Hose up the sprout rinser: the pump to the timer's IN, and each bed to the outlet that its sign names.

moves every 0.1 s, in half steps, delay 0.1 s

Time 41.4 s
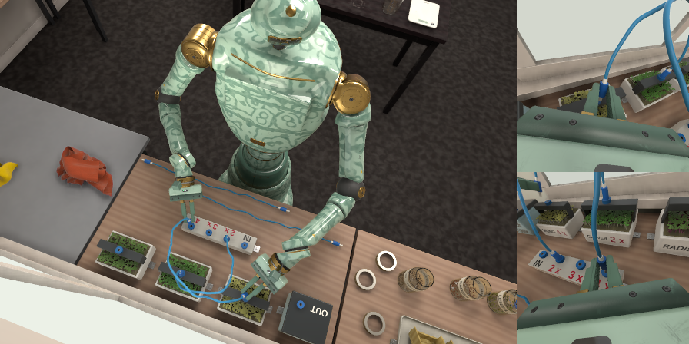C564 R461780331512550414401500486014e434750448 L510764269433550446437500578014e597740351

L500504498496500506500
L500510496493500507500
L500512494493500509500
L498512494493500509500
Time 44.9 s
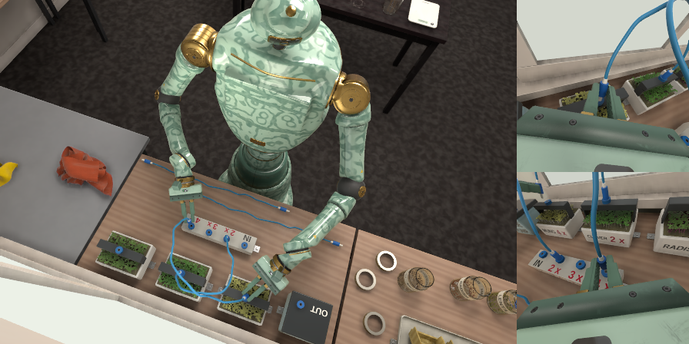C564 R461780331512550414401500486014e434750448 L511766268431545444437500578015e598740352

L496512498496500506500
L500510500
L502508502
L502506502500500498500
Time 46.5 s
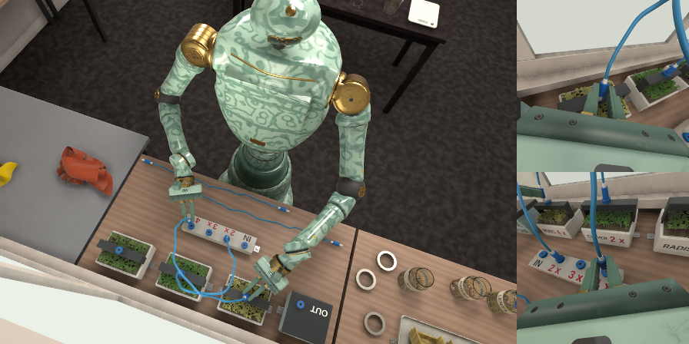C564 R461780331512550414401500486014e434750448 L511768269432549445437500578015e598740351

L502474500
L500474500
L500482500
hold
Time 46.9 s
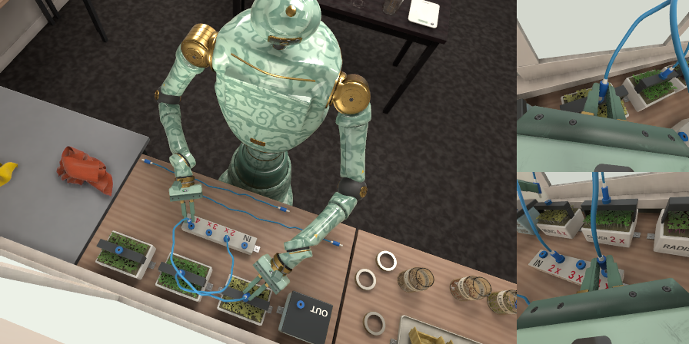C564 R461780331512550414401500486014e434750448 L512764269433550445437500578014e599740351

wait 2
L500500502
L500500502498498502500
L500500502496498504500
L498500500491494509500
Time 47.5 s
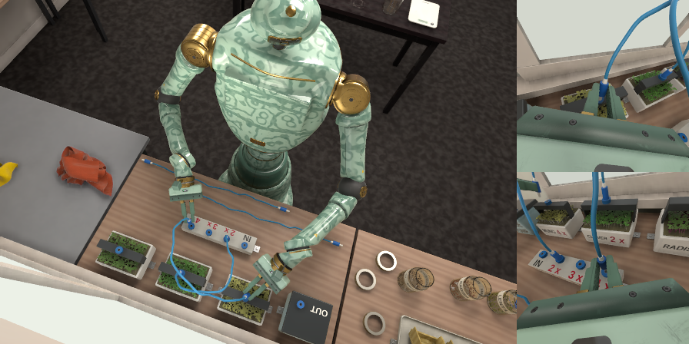C564 R461780331512550414401500486014e434750448 L512764269433549444436500577014e599740351

L498502500485492517500
L498504502480488522500
L498502500478488524500
L498504500478486524500
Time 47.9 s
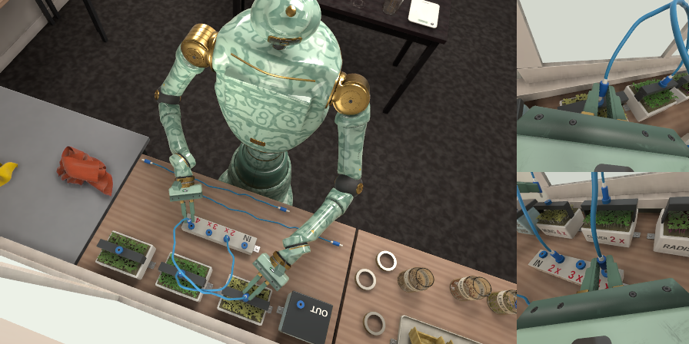C564 R461780331512550414401500486014e434750448 L511765269432531434431500572014e597746358

L498504500480488522500
L500502502482490519500
L500502502487492513500
L500500502493494507500
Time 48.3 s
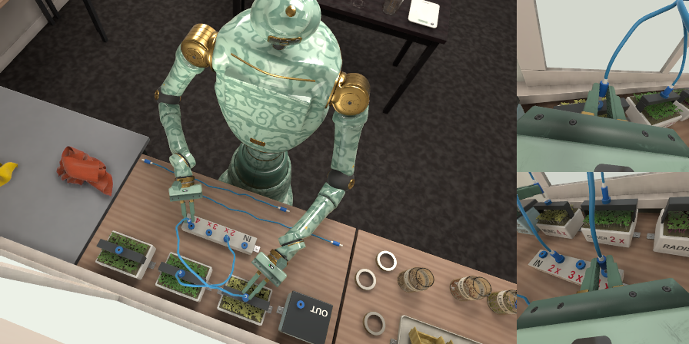C564 R461780331512550414401500486014e434750448 L511765269434515427426500567014e594750364

hold
hold
hold
hold
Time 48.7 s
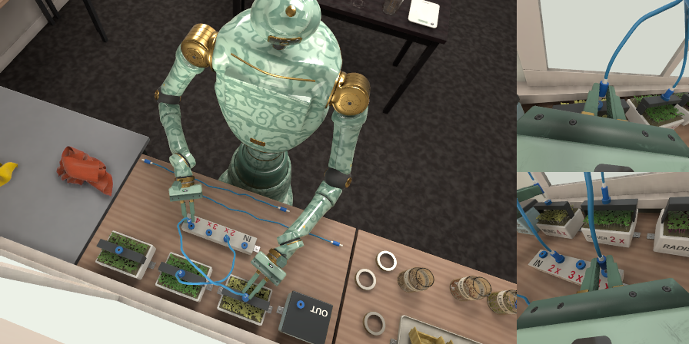C564 R461780331512550414401500486014e434750448 L511766269435512425424499565014e592751366

hold
hold
hold
hold
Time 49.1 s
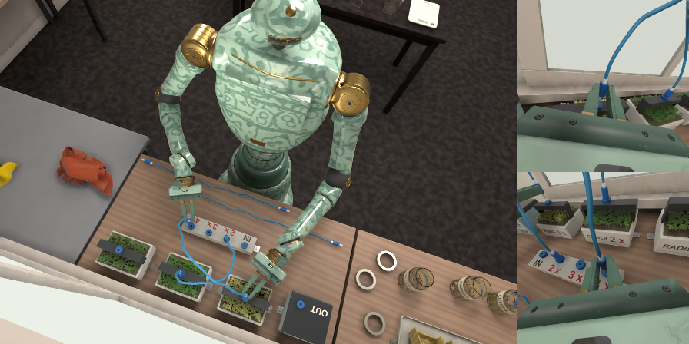C564 R461780331512550414401500486014e434750448 L511766269435512425424499565014e592751366

L500500498
L502502498
L502506498
L502510498
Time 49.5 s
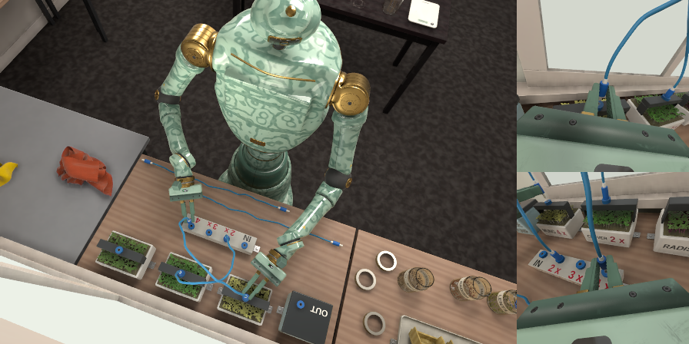C564 R461780331512550414401500486014e434750448 L512766268435512425424499566014e592751365

L502512498
L502514500
L502514500
L500514500
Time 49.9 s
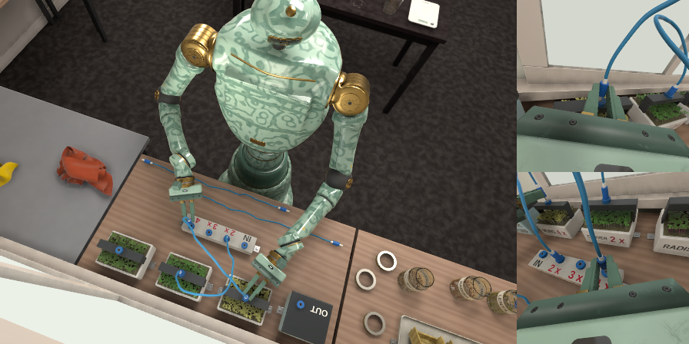C564 R461780331512550414401500486014e434750448 L512769268435512425424499566014e592751365

L500514500500500500500
L500514498
L500514498
hold
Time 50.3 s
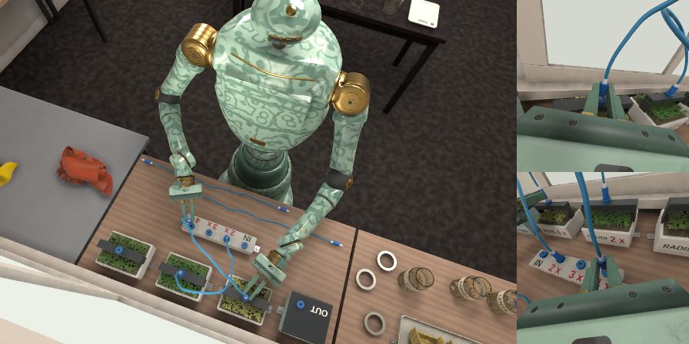C564 R461780332512550414401500486014e434750448 L512770268435510425425499566014e592750364

hold
hold
hold
hold
hold
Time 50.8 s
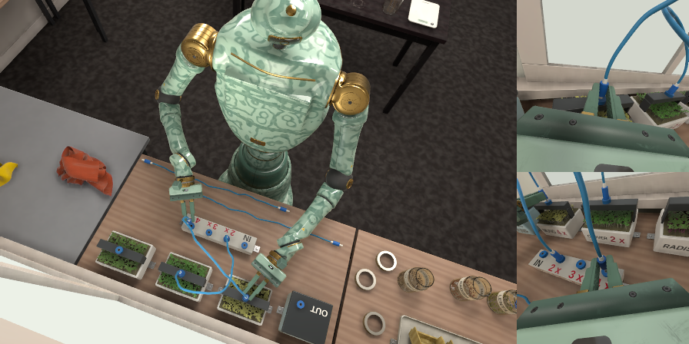C564 R461780332512550414401500486014e434750448 L512770268435511425425499566014e592750364

hold
R500502498
R500506496
R500510494498500500500
R500514494
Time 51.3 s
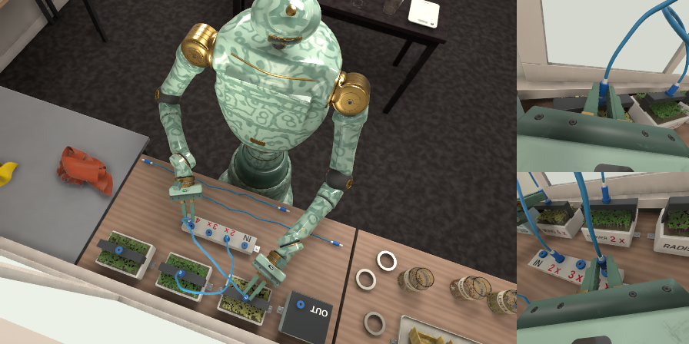C564 R461780331512550414401500486014e434751448 L512770268435511425425499566014e592750364

R500518496 L500508498
R500522496
R502524498 L500512498
R500526498502502500500 L500514498504500496500
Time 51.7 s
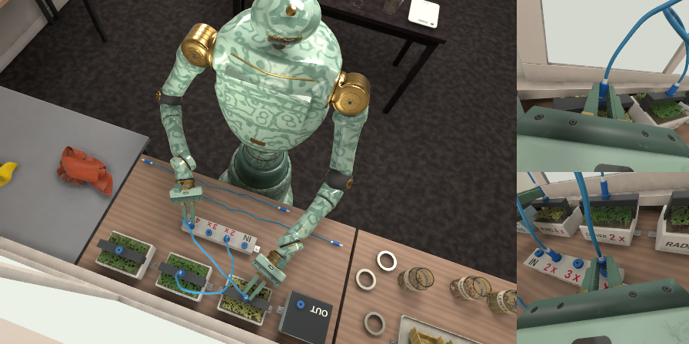C564 R461784330512549414401500486014e435751447 L512770268435511425425499566014e592750364

R498528498504504500500 L498518498504498494500
R498532498506508500500 L498522498504496494500
R498530498508516501500 L498524498504492496500
R496532498508522501500 L498528496506488497500
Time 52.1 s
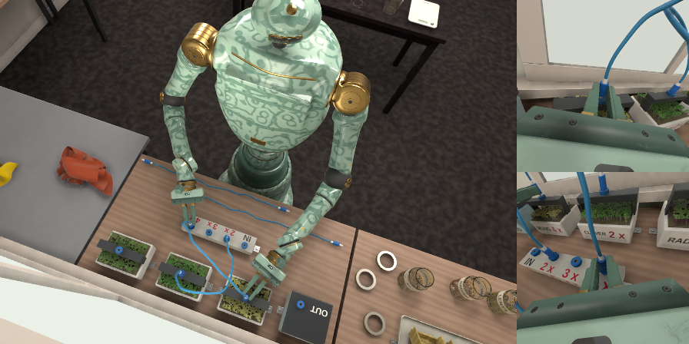C564 R462786330510548413401500488014e439753447 L512770268436511424424500564014e591751365

R496534498508526501500 L496530496508486497500
R496534498508528499500 L496532496508486495500
R496536498510526499500 L496534496508486495500
R496536498512524499500 L496538496508488495500
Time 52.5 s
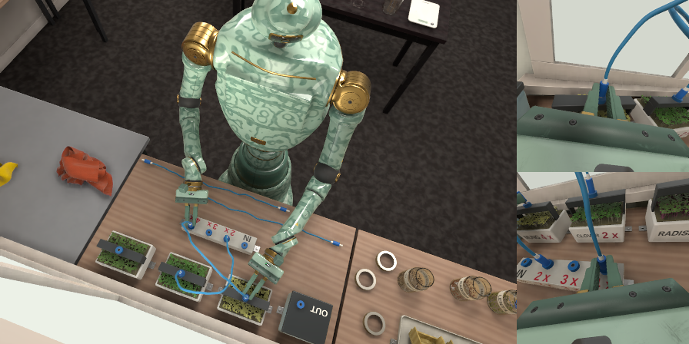C564 R462787330494548412400500506014e455758449 L512771269444511418417499556014e581754372

R496538498512518497500 L496538496508492495500
R496538498512512497500 L498540496510494495500
hold
hold
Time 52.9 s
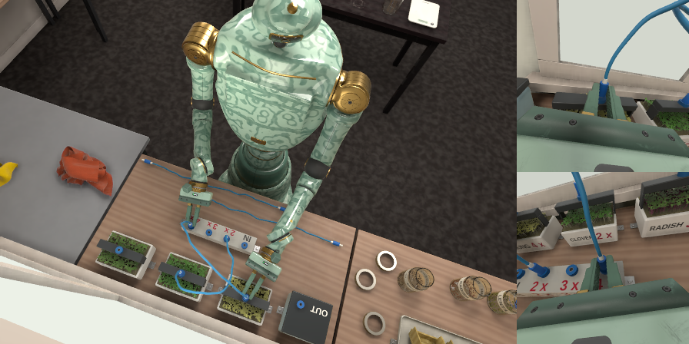C564 R462787330483548414402500519014e466760449 L512771269450511414413499550014e574755376

hold
R496534498510502499500
hold
hold
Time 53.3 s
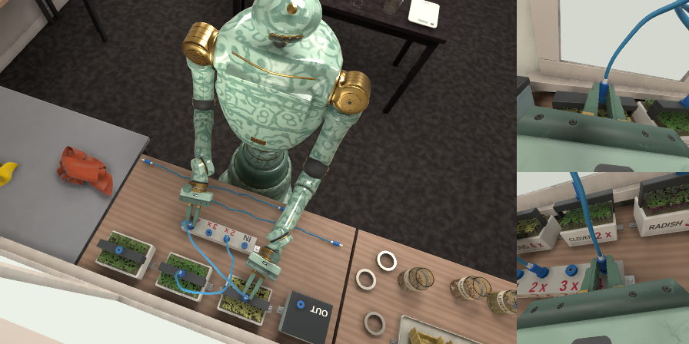C564 R462788330482548414402501521014e468760449 L512772269450511414413498550014e574755377

hold
R496532498512498499500 L496534496508502495500
R496532498512494499500 L496536496508506495500
R496532496510490499500 L496534496509510493500
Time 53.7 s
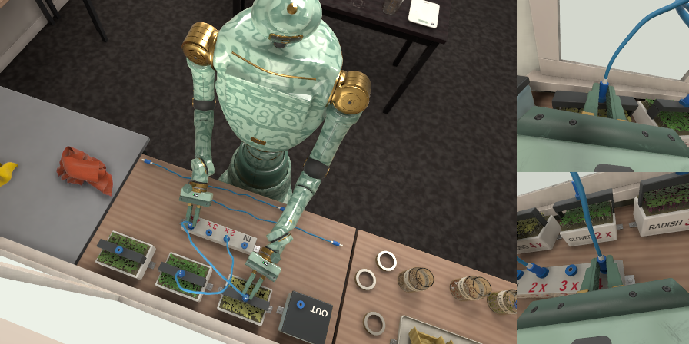C564 R462788330483549414402500520014e467760449 L512772269450511414414498550014e574755376

R498532496510486501500 L496536496509512493500
R498532496510482501500 L496536496509518493500
R498532496510476499500 L496536496509522493500
R498532496510472499500 L496538496511526493500
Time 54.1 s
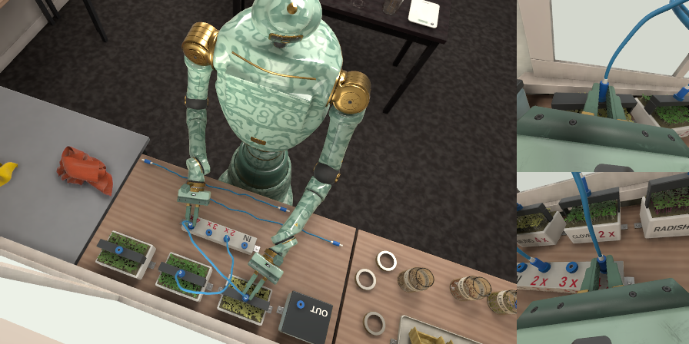C564 R462788331492549413400500509014e460759449 L512772269441511420420499559014e583754371

R500532496510472501500 L498540496511524491500
R500532496510478501500 L498540496509522491500
R498532496510484501500 L500542496509516491500
R498532496510490501500
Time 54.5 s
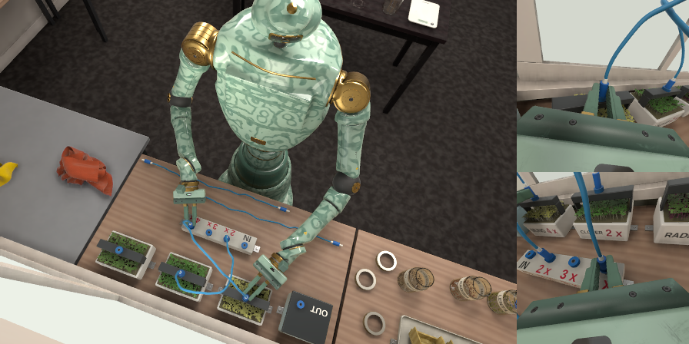C564 R462788331507549413400500492014e442754448 L512772269428510431431499572014e598743355

L500542496
hold
hold
R498524496508498501500 L500532496509500491500
R498514498506498500500 L500520496507500493500
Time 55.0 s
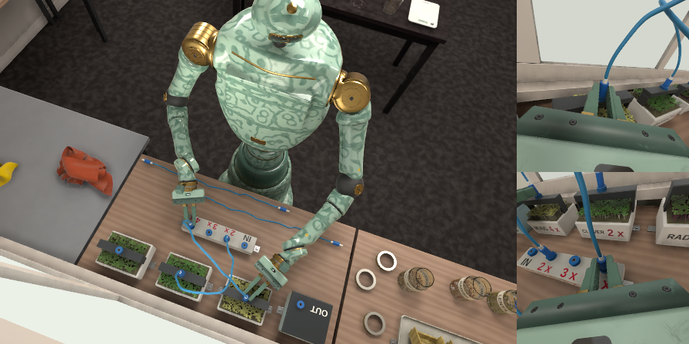C564 R462788331509549413401500490014e441754447 L512772269427510432432499573014e598743354

R498506498502500500500 L500508498504500494500
R498498498500500500500 L502500498504500498500
R500496498 L502498498
hold
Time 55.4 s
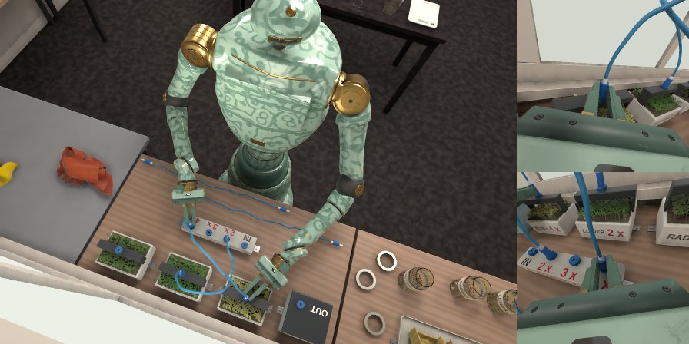C564 R462788331509549413401500490014e441754448 L512772268427511432432499573014e599744355

L500496498500500500500
hold
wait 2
R500496500498500500518 L500498498500500500518
hold
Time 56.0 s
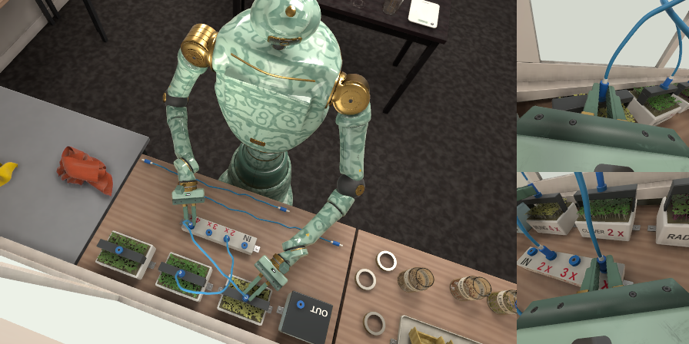C564 R462788331509550414401500490014e441754448 L512772268427512433432499573014e600743355

R500498500
hold
L502500502
R499498508 L505496508
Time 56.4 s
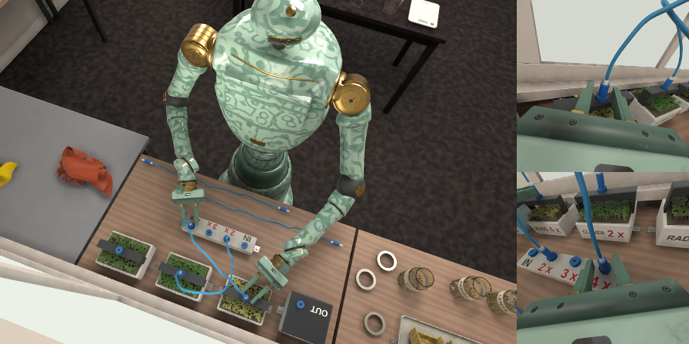C564 R462787330509549413401500490032e441754448 L512771268427512432432499573032e599743355

R499494518 L513494513
R495486532504498502500 L522488524500502496500
R495480542507494507500 L531482533503504488500
R492480548513490511500 L533478541504506480500
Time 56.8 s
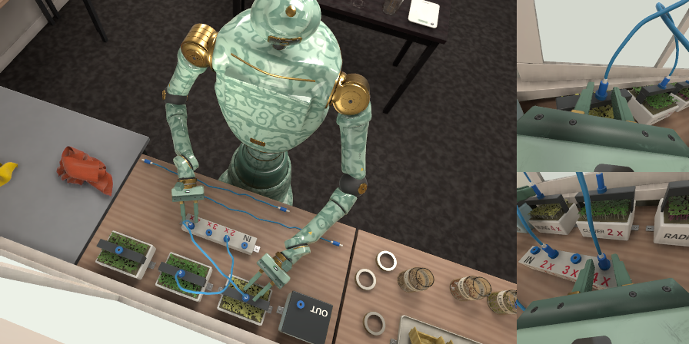C564 R461786334509550414401500489032e439753451 L514770271427513433432500574032e603744358

R490478547517488513500 L532478545504510472500
R486478547523486516500 L530480549507512466500e555482511
R484480545525486518500 L528482550509512465500
R480482545524484520500 L526488554509512465500
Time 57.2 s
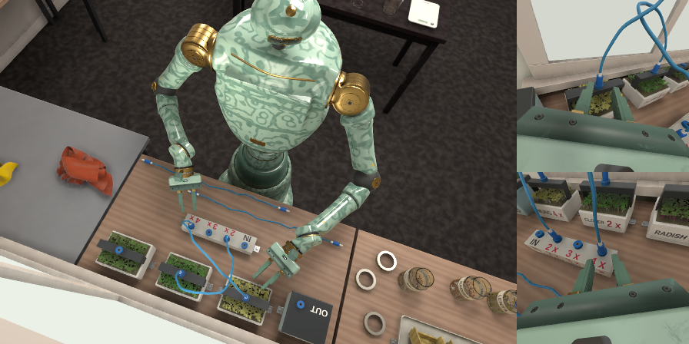C564 R459781344511560421402492481032e429747455 L521765279427529438438509578032e615742362

R478484546524484520494 L524490556507514464494
R474486544523484518500 L521494558507514462500
R472488544525484518500 L521496558509512463500
R471490542525484518500 L521500558509512463500
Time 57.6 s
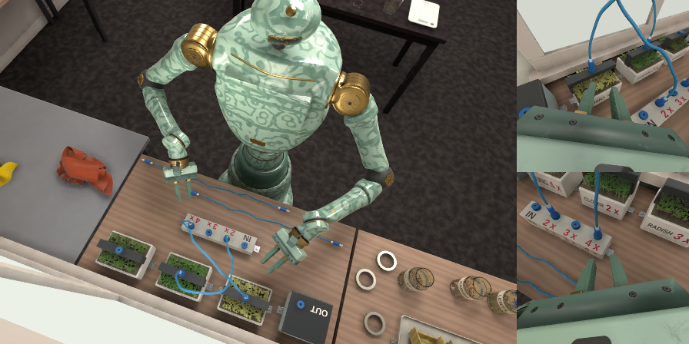C564 R454777354510576435407483466026e416736455 L527763293433553448451521584026e625735360

R472492542525484518500 L519502558509514463500
R470492544524484520500 L517502558509514463500
R468492544524484520500 L517504558507512464500
R468496544525484518500 L517506560507512464500
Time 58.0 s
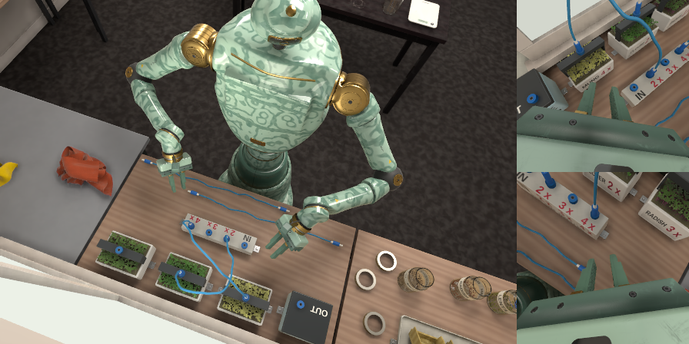C564 R448775362506585448414478454026e410729454 L530763303443570456463526589026e627731357

R469498542525484518500 L517508560509512463500
R469498540525484518500 L515510557509512463500
R467498541524484520500 L513510557509512463500
R467498541522486520500 L513512559509512463500
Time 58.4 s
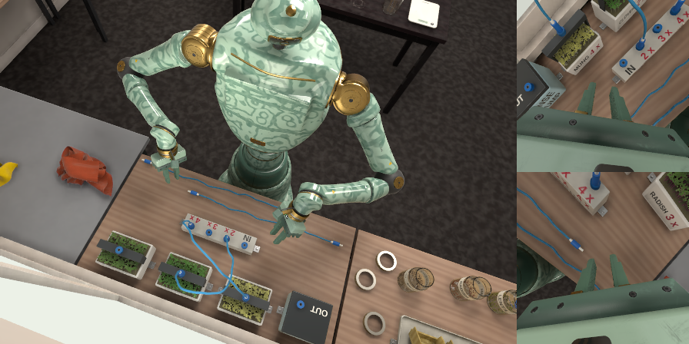C564 R442775371499593464423477441026e406722453 L534764315460584464479530593026e626728353

R469500542523486518500 L513514559509512463500
R467502541525486518500 L513516559509512463500
R467504539525484518500 L513518557509512463500
R467506539524484520500 L511520557509514463500
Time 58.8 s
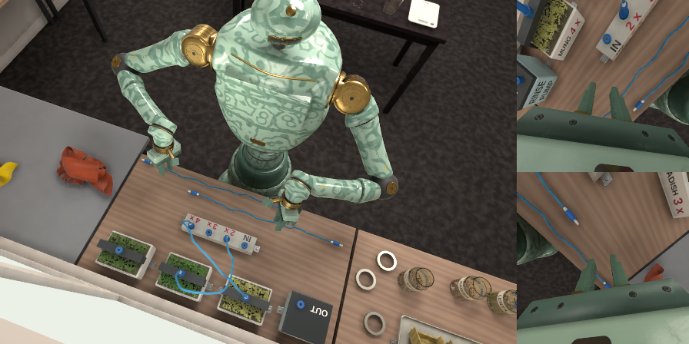C564 R434775381488598482435478427026e402717452 L538767329483595473497527596026e617728347

R467508539524484520500 L511522557509514463500
R467510539523486518500 L512526555509512463500
R467514539523486518500 L510528553509512461500
R467516537524486520500 L508532551509512463500e435476461
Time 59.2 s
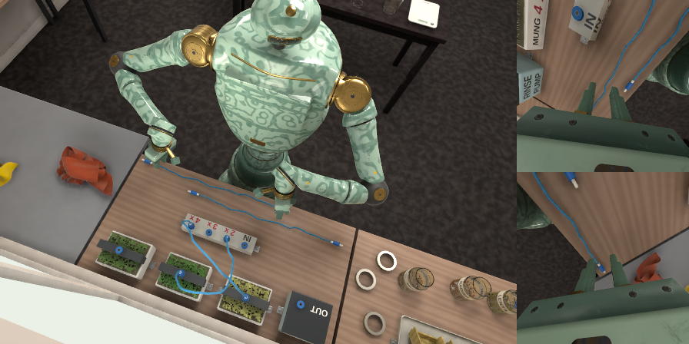C564 R428776388478597495445483418026e402716452 L540771340503598478511521597026e610728343

R467520535524484520500 L508534549507512462500e431464456
R471524532523484518500 L511538541507512462500e427468466
R473530530523486518500 L509542537509512465500e426478478
R480534524521486518500 L508546531509510467500e429490488
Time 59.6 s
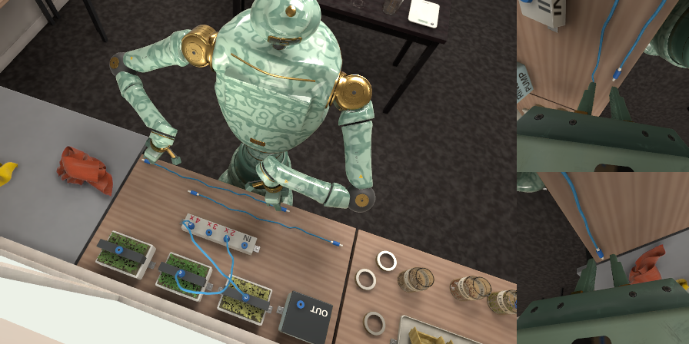C564 R421781396463593509458492410026e403718451 L542780351531593482527510596026e591721335

R484536519519488516500 L506546521506508470500
R491530511513492511500 L503536512504506480500
R496520506507496507500 L501524508503504490500
L502512504502502496500
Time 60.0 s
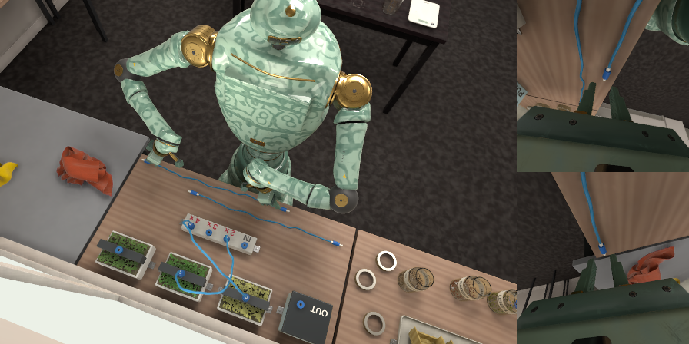C564 R418788400454587516465499406026e405722450 L543788355546587483533501594026e583722335

R500502502 L500504502
hold
hold
R496506502 L504506500
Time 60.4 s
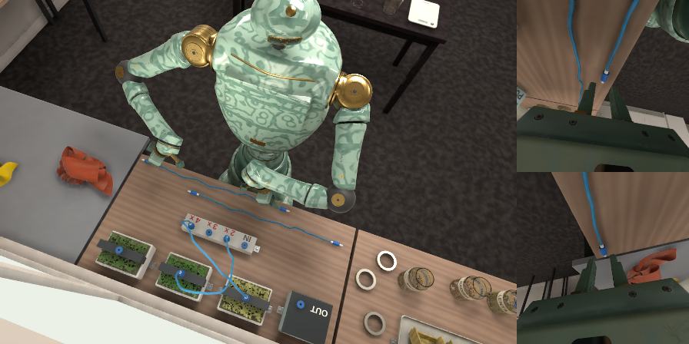C564 R418789400453587517466500406026e405723449 L543789355547587483534500594026e582723336

R492514503 L506514500
R485526507500498500500 L510526501
R479536508 L512534501
R479540508 L514536499
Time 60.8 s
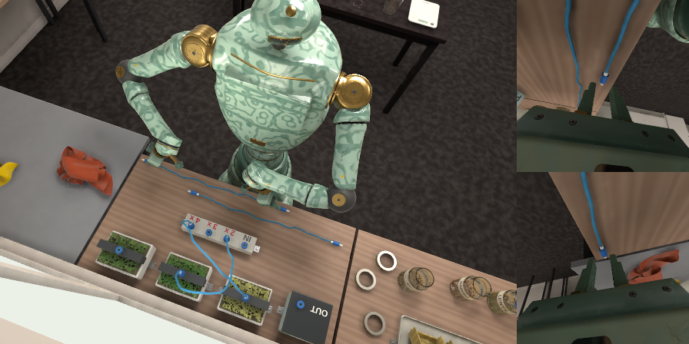C564 R416792401453587517466500406026e406723450 L544792355547587483533500594026e583725337

R481536507 L514534497
R484530505 L514530497
R486524505500498500500 L512524497500502500500
R490518505 L510516497
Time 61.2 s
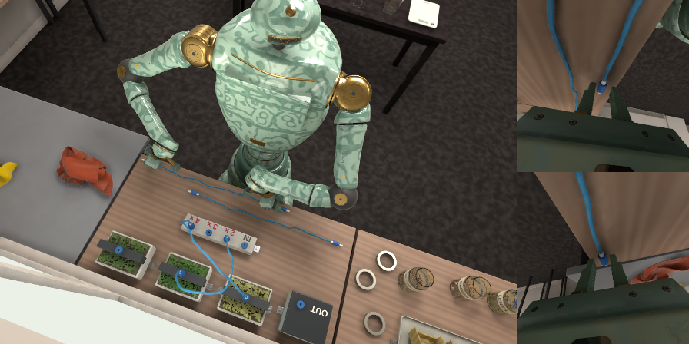C564 R412800402453587517466500406026e406724452 L547800355547587483533500594026e587730341

R494512503 L506510498
Le507508507
L502502500
hold
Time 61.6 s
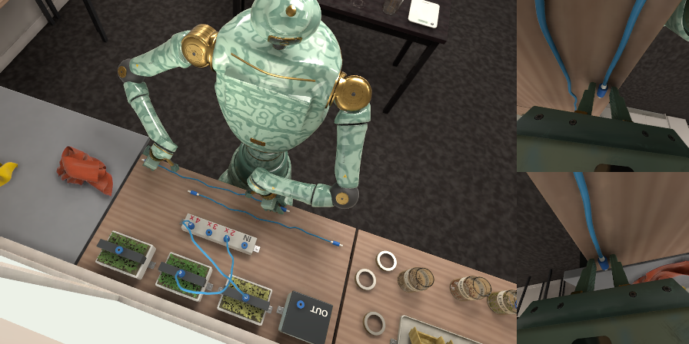C564 R410803403453586516467500405026e406724452 L548802354547587483534500594026e589732342

R500500500500502500474 L500500500500500500474
hold
R498502496498500500500
hold
